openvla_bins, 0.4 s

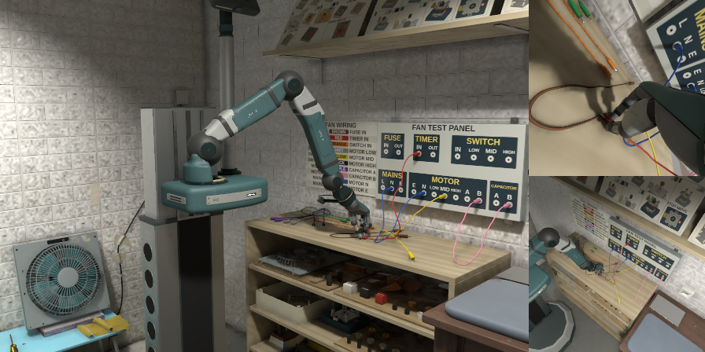R 351 210 1696, 16 99 -6, 81 -9 58, 0, tips 15 35 125, 17 56 126, 6 44 67. Base. Camera 457, -1 -99 -14

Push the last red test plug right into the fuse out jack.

130 128 132 158 171 151 0 128 128 128 128 128 128 128 128 126 128 128 128
